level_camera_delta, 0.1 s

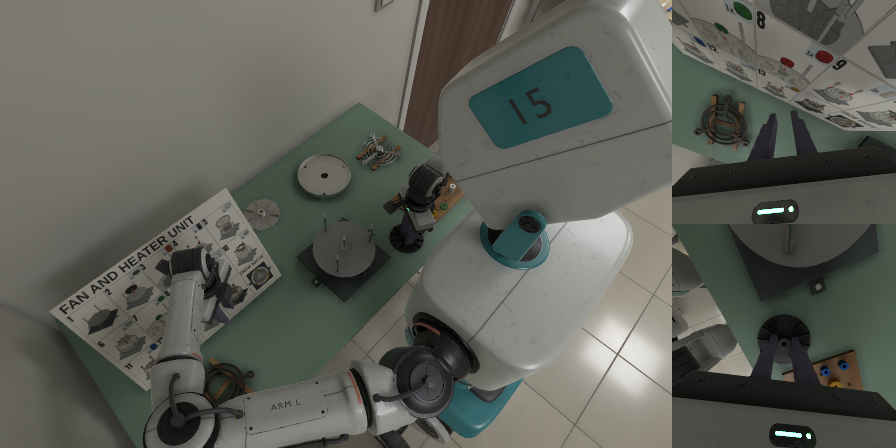R 204 971 552, 0 100 0, -26 0 97, 26. L -266 899 301, 0 100 0, 19 0 98, 26. Camera 1809, 0 85 52, 100 0 0

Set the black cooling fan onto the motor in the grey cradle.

R500499500500500500474
